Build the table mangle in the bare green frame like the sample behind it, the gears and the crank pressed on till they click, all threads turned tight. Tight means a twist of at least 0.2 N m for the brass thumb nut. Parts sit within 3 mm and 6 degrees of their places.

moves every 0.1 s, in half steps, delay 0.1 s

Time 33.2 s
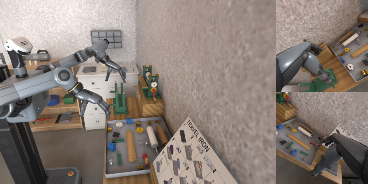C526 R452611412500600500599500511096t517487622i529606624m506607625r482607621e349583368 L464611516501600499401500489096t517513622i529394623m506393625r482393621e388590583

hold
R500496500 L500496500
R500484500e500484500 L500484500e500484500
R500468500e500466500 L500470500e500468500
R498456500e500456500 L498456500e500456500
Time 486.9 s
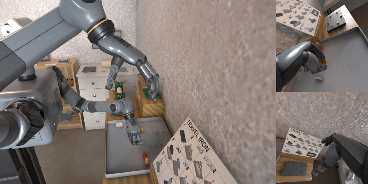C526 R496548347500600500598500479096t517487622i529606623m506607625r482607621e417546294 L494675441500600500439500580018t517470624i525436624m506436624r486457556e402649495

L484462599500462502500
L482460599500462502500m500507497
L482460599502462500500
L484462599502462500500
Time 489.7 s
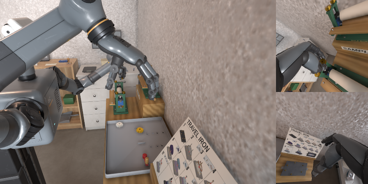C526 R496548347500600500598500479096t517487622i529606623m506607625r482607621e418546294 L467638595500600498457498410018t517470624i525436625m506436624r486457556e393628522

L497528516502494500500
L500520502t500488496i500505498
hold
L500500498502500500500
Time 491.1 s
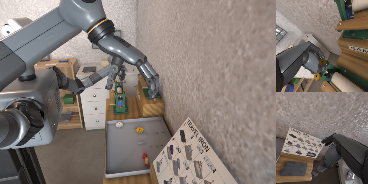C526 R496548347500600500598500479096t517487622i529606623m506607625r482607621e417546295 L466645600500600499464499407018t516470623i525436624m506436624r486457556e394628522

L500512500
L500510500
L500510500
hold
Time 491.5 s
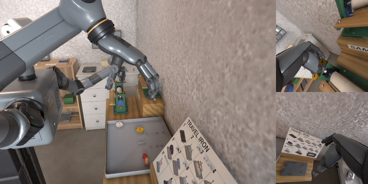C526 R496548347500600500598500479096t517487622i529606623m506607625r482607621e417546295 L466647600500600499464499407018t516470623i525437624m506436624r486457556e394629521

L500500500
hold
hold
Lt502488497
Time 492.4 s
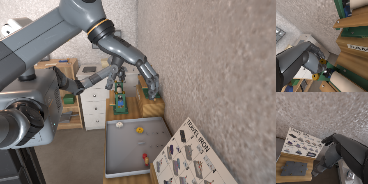C526 R496548347500600500598500479096t517487622i529606623m506607625r482607621e417546295 L466647600500600499457499410018t517470623i525436624m506436624r486457556e392629521

L498502502498602500500t503471488i499514495m500515493
L498502502500610498500t503471488m500516493r500500499
L498502502500608498500t502478492i499510497m500512495r500500499
L500500502498592498500t500492498i500504499m500504499r500500499
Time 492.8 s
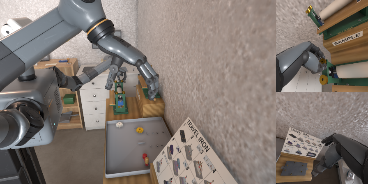C526 R496548347500600500598500479096t517487622i529606623m506607625r482607621e417546295 L465647600499600499409499459016t517469623i525437624m506437624r486457557e389622526

L500500502498572498500t500501500i500499500m500499500r500500501
L500500500500540500500t500501500i500499500r500500501
L500500500500510500500t500501500i500498500m500498500
L500500500500476500500t500501500i500498500m500497500
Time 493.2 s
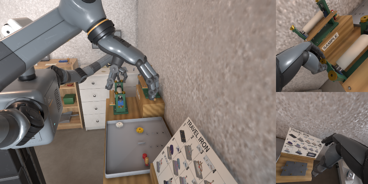C526 R496548347500600500598500479096t517487622i529606623m506607625r482607621e417546294 L466647600500600499401500510020t518472624i525435624m506436624r486457557e398610530

L500500500500444500500t500503500i500496500m500496500
L500502500500416502500t499503500i500497500e447566476
L500500500500396500500r500501502
L502500498502386500500r500502504
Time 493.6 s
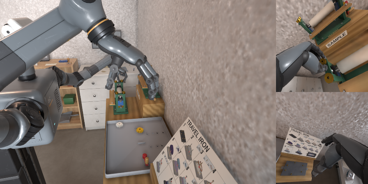C526 R496548347500600500598500479096t517487622i529606623m506607625r482607621e417546295 L465647600499600499403498474026t518474624i525432624m506432624r486457557e391619528

L502500498502386500500t500501500i500499500r500502506
L504500500502386500500m500499500r500501505
L504500502500384500500r500501505
L502500502500384500500
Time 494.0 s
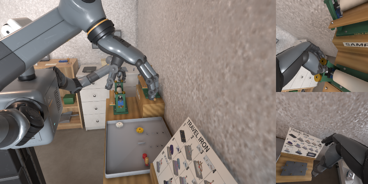C526 R496548347500600500598500479096t517487622i529606623m506607625r482607621e417546295 L465647600500600499455499411028t517476624i526431624m506431624r487459563e391628523

L502500500502384502500
L502500500500384504500r500500501
L502498500500388502500t500497500i500502500m500502500
L500498500500406502500t500494500i500504500m500504500
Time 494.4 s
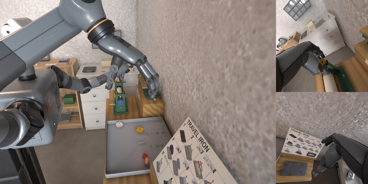C526 R496548347500600500598500479096t517487622i529606623m506607625r482607621e417546295 L466647600501600499538498408029t517476624i526431624m506430624r487460566e410624520

L500498498500428504500
L498498498500460502500t500495500i500504500m500504500
L496498500500486502500t500501499i500504500m500504500
Lt500502500i500504500m500499500
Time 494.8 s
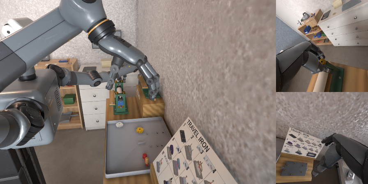C526 R496548347500600500598500479096t517487622i529606623m506607625r482607621e417546294 L466647600500600499580500440021t517471624i525435624m506434624r487460566e427611518

L498500500500500500500t500494499i500501500m500501500
Lt501480495i500505498m500506497r500500498
Lt502474492i499508497m500510496r500500497
L500500500500504500500t503472489i499511496m500511495
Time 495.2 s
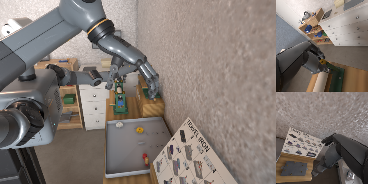C526 R496548347500600500598500479096t517487622i529606623m506607625r482607621e417546295 L466647600500600499581500441018t517471624i525437624m506436624r487460566e427610518

L498498500500526500500t503471489i499513496m500512495r500500497
L498498500500552500500t503471488i499514495m500513494r500500497
L498498500500580498500
L498498500500604498500t504471488i499513495r500500497
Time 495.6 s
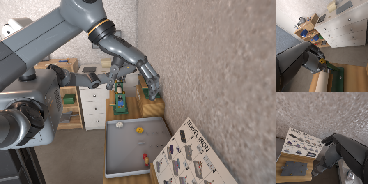C526 R496548347500600500598500479096t517487622i529606623m506607625r482607621e417546295 L466647600499600499568500427016t517469623i525437624m506436624r487460562e421617518

L498498500500614500500e387550513
L498498500500616500500
L498498502500618500500m500513495r500499498
L498498502500618500500
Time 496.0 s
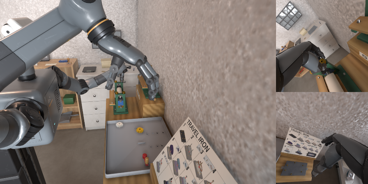C526 R496548347500600500598500479096t517487622i529606623m506607625r482607621e418546294 L466647600499600499496499400016t517468623i525437624m506436624r487460559e399628521

L498498502500618498500
L498498502498616498500r500499499
L500498502498616498500
L500498502500614498500t503478492i499511497m500510496
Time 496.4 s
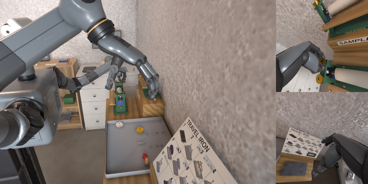C526 R496548347500600500598500479096t517487622i529606623m506607625r482607621e418546294 L465647600499600499421498439016t517468623i525437624m506436624r487459558e388625524

L500498502500598498500t501492498i500504499m500504499
L502498502500574498500t500501500i500499500m500499500r500501501
L502498500500542498500t499501500i500499500
L500498500500510498500t499501500i500498500m500498500
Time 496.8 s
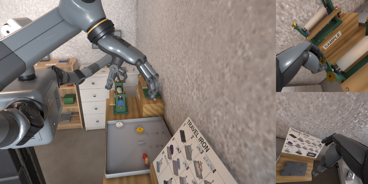C526 R496548347500600500598500479096t517487622i529606623m506607625r482607621e418546294 L466647600499600499400499505018t518470624i525436624m506436624r487458557e396612530

L500498500500476500500t499501499i500497500m500497500
L500500500500446500500t499504499i500495500m500495500r500500501
L500500500500416500500t500505499m500496500r500501504
L500500498500396500500t500504500i500498500m500498500r500501506e457564472
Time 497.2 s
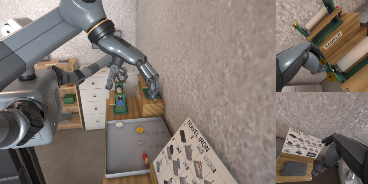C526 R496548347500600500598500479096t517487622i529606623m506607625r482607621e418546294 L466647600499600499400499491024t517473623i525433624m506432624r487459558e393615529

L502500498500386500500t500502500r500501506
L504500498500384500500r500500505
L504500500500386500500t500499500
L504500502502386500500
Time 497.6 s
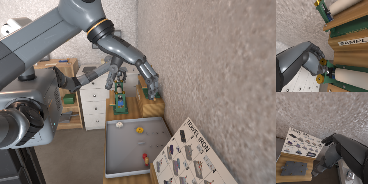C526 R496548347500600500598500479096t517487622i529606623m506607625r482607621e418546294 L465647600499600499438498422030t517477623i526431624m506430624r487460565e388626524

L502500502502384500500
L502502500500384502500
L502500500500384502500
L502498500500388502500t500499500i500501500m500502500
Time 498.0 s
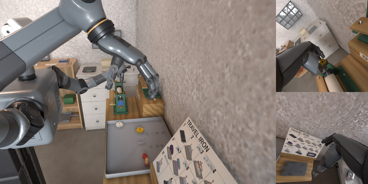C526 R496548347500600500598500479096t517487622i529606623m506607625r482607621e418546294 L466647600501600499517499402029t517476623i526431624m506430624r487460566e403626521

L500498500500406502500t500496500i500503500m500504500
L498498500500428502500i500503500
L498500498500458502500i500503500m500504500
Lt500497500i500503500m500504500
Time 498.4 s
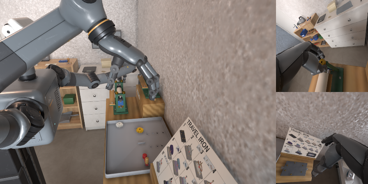C526 R496548347500600500598500479096t517487622i529606623m506607625r482607621e418546294 L466647600501600500576499435024t517473623i525433624m506433624r487460566e424613518

Li500503500m500504500
L498500500t500497500i500504500m500499500
L500500500498504500500t500495499i500502500m500502499
L500500500498524500500t501483495i499507498m500508497r500500498
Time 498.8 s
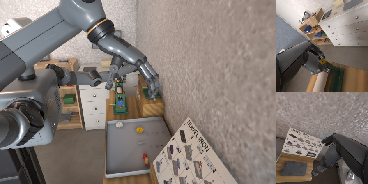C526 R496548347500600500598500479096t517487622i529606623m506607625r482607621e418546294 L466647600500600500580500441020t517472623i525435625m506436625r487460566e427611518

L498500500500550500500t502480493i499509497m500510496r500500497
L498500500500580500500e407572514
L498500500500604500500t502479493i499510497m500511496r500500497
L498500500498614500500t502477491i499511496m500512495r500500497
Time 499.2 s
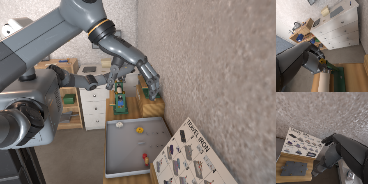C526 R496548347500600500598500479096t517487622i529606623m506607625r482607621e417546295 L466647600500600499555499417016t517469623i525437624m506436624r487460564e416621519

L498500500498616500500t502474489i499512495m500513494
L498500500500616498500r500500497
L498498502500618498500i499512496
L498498502498618498500r500499497
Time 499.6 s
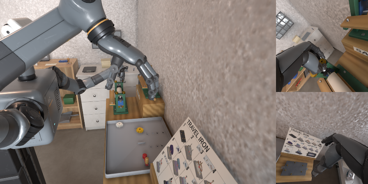C526 R496548347500600500598500479096t517487622i529606623m506607625r482607621e417546295 L466647600499600499474498403016t518469622i525437624m506437624r487460561e394628522

L498498502498616498500
L498498502498616498500
L500498502500614498500t501481493i499510497m500510496
L500498502500596496500t500494498i500503499m500504499
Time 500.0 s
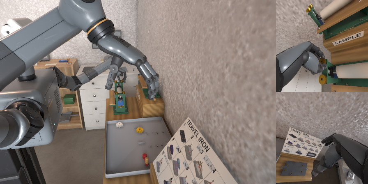C526 R496548347500600500598500479096t517487622i529606623m506607625r482607621e417546295 L465647600498600499410498457016t518468622i525436624m506437624r487459558e388622527

L500498502498574498500t500501500i500499500m500499500r500500501
L500498502498542500500t500501500i500498500
L500498500500510500500t500501500i500498500m500498500
L500498500500474500500t500501500i500498500m500497500
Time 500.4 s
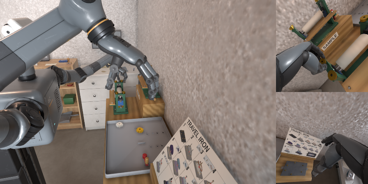C526 R496548347500600500598500479096t517487622i529606623m506607625r482607621e417546295 L466647600499600499401500511020t518471623i525435624m506436624r487459558e398609531

L500498500500444500500t500502500i500497500m500497500
L500500500500416500500
L500502498500396500500i500499500
L502500498500386500500t500502500m500499500r500501502
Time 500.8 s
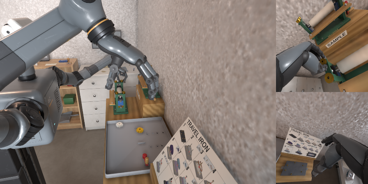C526 R496548347500600500598500479096t517487622i529606623m506607625r482607621e417546295 L465647600499600499403498474025t518473623i525432624m506432624r487459559e389618528

L504500498500384500500t499502500r500501504e509540474
L504500500502386500500m500499500r500501505
L504500500502386500500t499502501i500499501r500500505
L502502500500384500500
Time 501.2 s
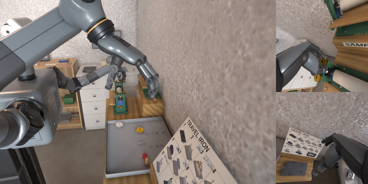C526 R496548347500600500598500479096t517487622i529606623m506607625r482607621e418546294 L465647600500600498455498411027t517475623i525432624m506431624r487460562e389627523

L502500502500384502500r500500503
L502500502500384504500
L502500500500388502500t500497500i500504500m500502501r500500501
L500498498500404502500t500494500i499506500m500504501
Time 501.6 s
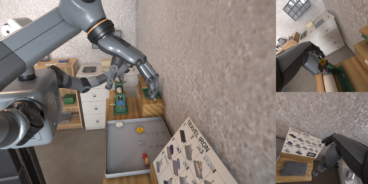C526 R496548347500600500598500479096t517487622i529606623m506607625r482607621e418546294 L466647600501600499538498407029t517476624i526430625m506431624r487460566e409624521

L500498498500428504500i499506500
L498498498500460502500t500495500i499507500m500506500
L496498500500486500500t500501500i500502500m500506500
Lt501494498i500505498m500504498
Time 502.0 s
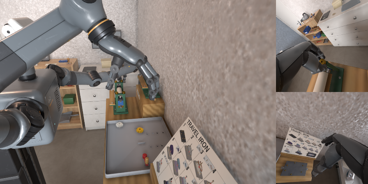C526 R496548347500600500598500479096t517487622i529606623m506607625r482607621e418546294 L466647600500600499580500440020t517472624i525435626m506435625r487460567e426611518

L498500498t502481494i499510496m500507496r500500498
L500500498500504502500t503475492i499512496m500508496r500500497
L500498498500524502500
L498498498500550500500m500508497r500500497
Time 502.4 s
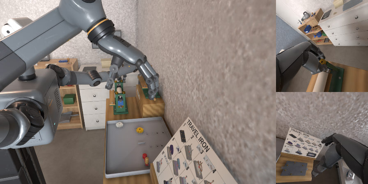C526 R496548347500600500598500479096t517487622i529606623m506607625r482607621e418546294 L466647600500600499580500440017t517471623i525437625m506438624r487460565e426611518

L498500500498580498500t502479493i499513496m500509496r500500497e405568516
L498500500498602498500
L498500498500614500500t501478492r500500497
L498500500500616500500t502475491i499515495m500510496
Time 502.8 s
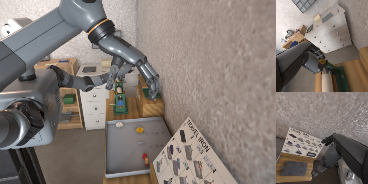C526 R496548347500600500598500479096t517487622i529606623m506607625r482607621e417546295 L466647600500600499537499407016t517470623i525437625m506438624r487460561e409624521

L498500500498616500500t502472489i499517494m500512495r500500497
L498500500498616498500t502471488r500499498
L498500500498616498500m500513494r500499498
L496500502498616498500r500499499
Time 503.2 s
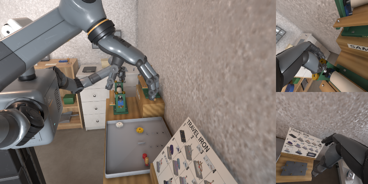C526 R496548347500600500598500479096t517487622i529606623m506607625r482607621e418546295 L466647600499600499454498411016t517469623i525437625m506437624r487460558e390627523

L498500502498616498500
L498500502498612498500t502478492i499513495m500510496r500499499
L500498502498596498500t500492498i500505499m500503499r500499500
L500498502498574498500t500501500i500499500m500499500r500501500
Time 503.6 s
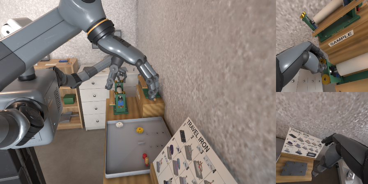C526 R496548347500600500598500479096t517487622i529606623m506607625r482607621e418546294 L466647600499600499403499477016t517469623i525437625m506437624r487459557e389618528

L500498502498542498500t500501500i500499500r500501501
L500498500500510500500t500501500i500498500m500498500
L500500498500474500500t500501500i500498500m500497500
L500500500500444500500t500504500i501494500m500494500r500500501
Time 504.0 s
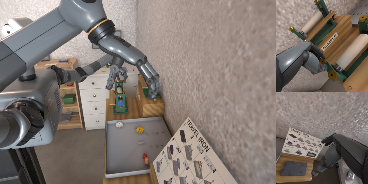C526 R496548347500600500598500479096t517487622i529606623m506607625r482607621e418546294 L466647600500600499401500511021t517472624i525435625m506436624r487459558e397609531

L498500500500416500500t500505500i500496500m500496500r500501505
L500500498500396500500t500503500r500501506
L502500498500386500500m500499500r500501506
L504500498500386500500r500500504
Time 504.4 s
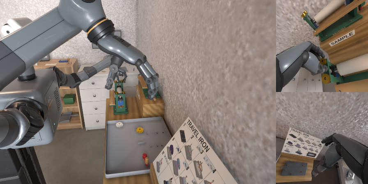C526 R496548347500600500598500479096t517487622i529606623m506607625r482607621e417546295 L465647600499600499411498455030t517476624i526430625m506431625r487460562e386620527

L504502500500386500500i500500499
L504502502500384500500r500499502
L504500502502384502500
L502500502502384502500
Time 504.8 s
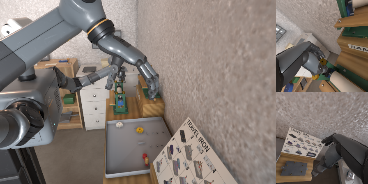C526 R496548347500600500598500479096t517487622i529606623m506607625r482607621e417546295 L466647600500600498475498403030t517476624i526430624m506430625r487460566e391626524

L502500500500384502500
L500500498500388502500t500497500i500502500m500503500
L500498498500404504500t500495500i500504500m500505500
L500498500500428502500m500505500
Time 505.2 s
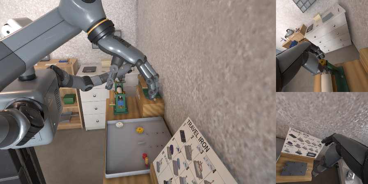C526 R496548347500600500598500479096t517487622i529606623m506607625r482607621e417546294 L466648600501600499556499417029t517476624i526430624m506431625r487459567e414620521

L498498500500460502500t500496500i500504500m500505500
Lt500501500i500504500m500505500
Lt500501500m500500499
L498500500500500500500t500499499i500499500m500501499
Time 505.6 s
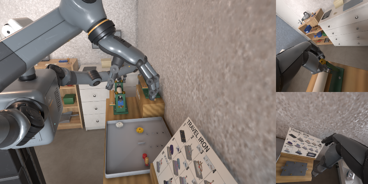C526 R496548347500600500598500479096t517487622i529606623m506607625r482607621e417546294 L466647600500600499580500440021t517472624i525435624m506436625r487459567e426610519

L500500498500504500500t501486497i500503499m500505498r500500499
L500500498500524500500t502476492i499509497m500511496r500500497
L500498500500548500500t501480495i499508498m500509497
L498500500498578500500t501481494i499509497m500510496r500500497
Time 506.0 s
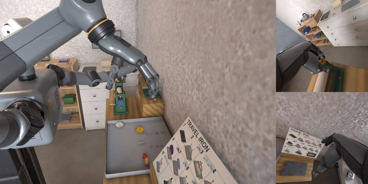C526 R496548347500600500598500479096t517487622i529606623m506607625r482607621e417546294 L466647600499600499576500435018t518470623i525436624m506437624r487459566e423613519

L498500500498604500500t501479493i499511497m500511496r500500497
L498500500498616498500t502476491i499513496m500512495r500500497e381544517
L498500500500618498500t502473489i499514495m500513494r500500497
L500498500500618498500t503471489i499514495m500513494r500500497
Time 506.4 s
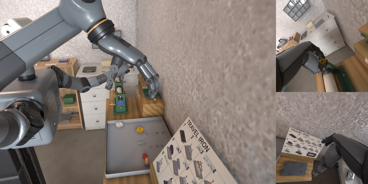C526 R496548347500600500598500479096t517487622i529606623m506607625r482607621e418546295 L466648600499600498517499401016t517470623i525436624m506438624r487459562e402625522

L500498500498616500500
L500498500498616498500r500499497
L498500500498618498500
L498500500500618498500
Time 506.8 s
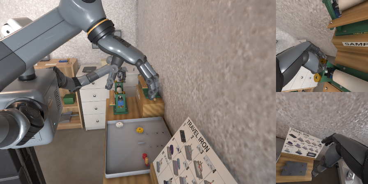C526 R496548347500600500598500479096t517487622i529606623m506607625r482607621e418546294 L466648600498600498436498423016t518469623i525436624m506438624r487459559e387625525

L500498500500614498500t501479492i499512496m500510495
L500498500498596498500t500493498i500504499m500504499
L500498500498574498500t500501500i500499500m500499500r500500501
L500498498498542498500t500501500
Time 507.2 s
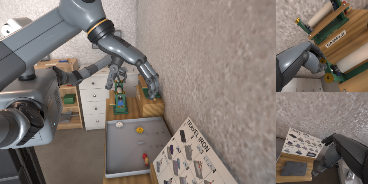C526 R496548347500600500598500479096t517487622i529606623m506607625r482607621e418546294 L466648600499600499400499493017t517470623i525435624m506438624r487458557e392613530

L500498498500510500500t500501500i500498500m500498500
L500498500500474500500t500501500i500497500m500498500
L500498500500444500500t500504500i500495500m500495500r500501501
L498500498500416500500t500504500i500497500m500495500r500501505
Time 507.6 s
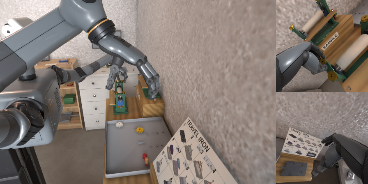C526 R496548347500600500598500479096t517487622i529606623m506607625r482607621e418546294 L466647600499600499400499504022t517473624i525433624m506436624r487458558e395610531

L500500498502396500500i500499500r500501506e447560476
L502500498502386500500r500501506
L504500500500384500500t499500500r500500504
L504500500500386500500
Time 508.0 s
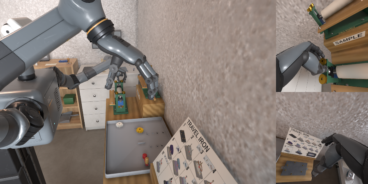C526 R496548347500600500598500479096t517487622i529606623m506607625r482607621e418546294 L465647600499600499422498437030t517476624i526430624m506431624r487460564e384622526

L504500502502386500500
L502500502502384500500r500500501
L502500502500384502500
L502500500500384502500
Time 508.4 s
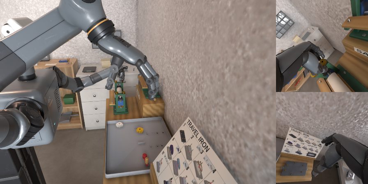C526 R496548347500600500598500479096t517487622i529606623m506607625r482607621e418546294 L466647600501600499496499400029t516476624i526431624m506431624r487460566e395625523

L502500500500388504500t500497500i500502500m500502500
L500498500500406504500t500494500i500504500m500505500
L500498498500428502500
L498498498500458502500t500495500i500504500m500505500
